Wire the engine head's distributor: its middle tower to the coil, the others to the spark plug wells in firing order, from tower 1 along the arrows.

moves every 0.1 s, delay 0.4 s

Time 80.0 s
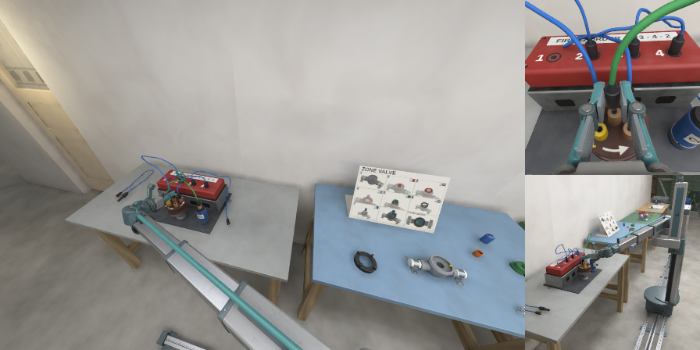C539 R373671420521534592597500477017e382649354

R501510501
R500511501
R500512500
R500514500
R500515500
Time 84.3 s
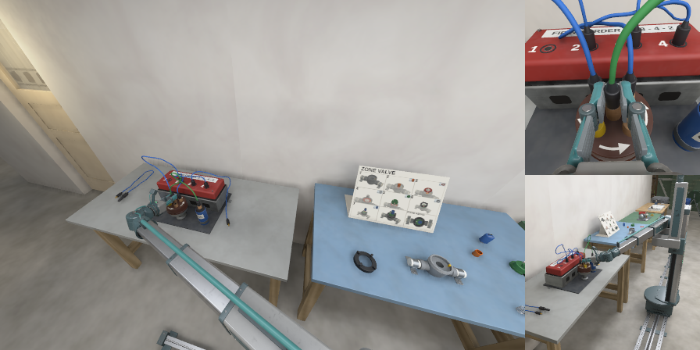C539 R373679421522531593597500477017e381658354

hold
R500498499500500500511
hold
hold
hold
hold
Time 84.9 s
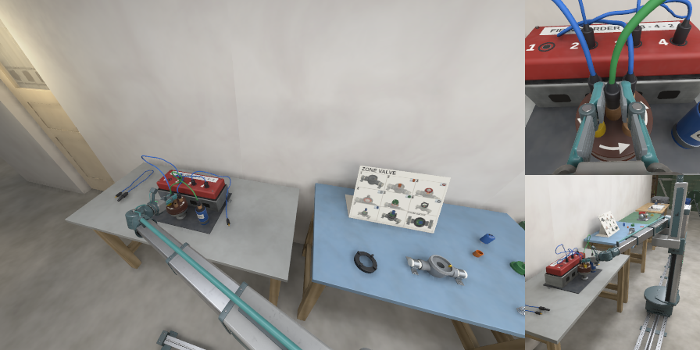C539 R374679420522533592597500477017e382656354

hold
R500499495
R499496487499500501500
R504492475495499501500
R515488463488497503500
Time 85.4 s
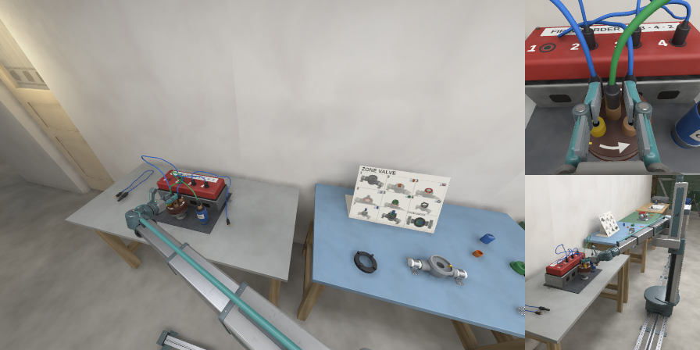C539 R374678420522533592597500477028e382656354

R531489458482495504512
R545493461476494505500
R554497469473494505500
R558501477471493505500
R559503485470493505500
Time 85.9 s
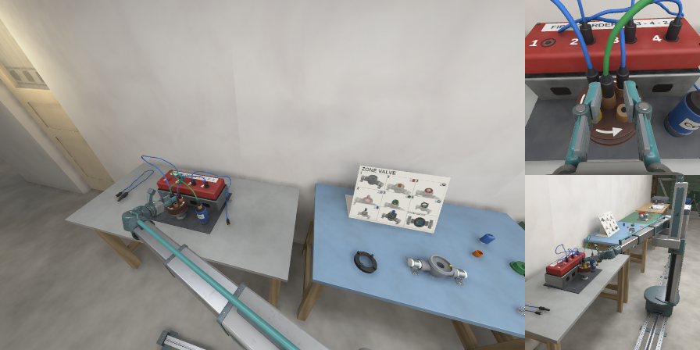C539 R375676413520538590598500478028e385651348

R559506492470493504500
R558509500470494503500
R556512506470494503500
R553516512469494503500
R549521518469494502500
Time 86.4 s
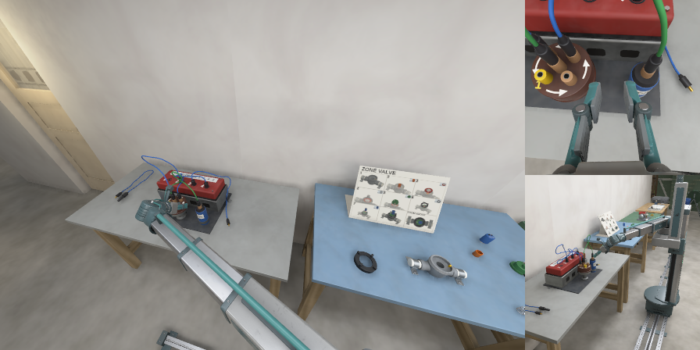C539 R398674400509571569599500488031e413633345

R545525523470494501500
R542529526470494500500
R542532527470494500500
R541534528469495499500
R539535527471495499500
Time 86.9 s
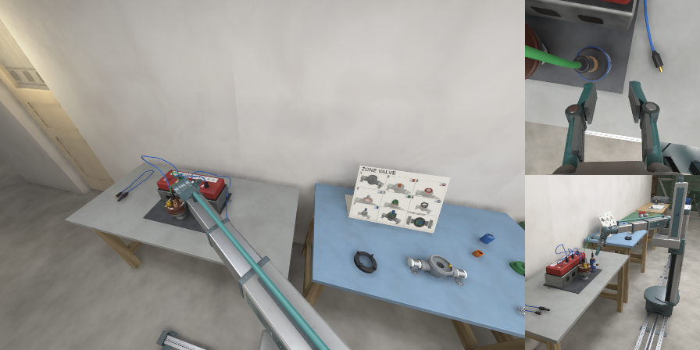C539 R423680403501595531600500497040e439626367

R535535524474495499500
R527531517480496499500
R517525510487498499500
R508516504
R503508501498500499500
